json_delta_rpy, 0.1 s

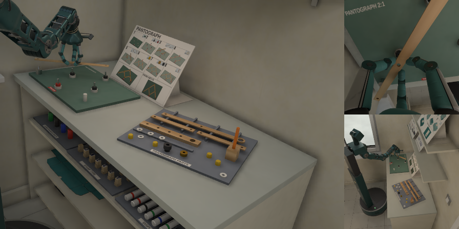R 669 47 874, 0 0 -100, -97 -25 0, 27, tips 0 -24 153, 17 10 152, -19 11 152. Base. Camera -748 -718 1393, 89 16 -43, 23 -97 12

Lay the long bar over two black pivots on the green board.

{"arm": {"position": {"x": 0.3, "y": 0.3, "z": -3.1}, "grip": 0.08}}
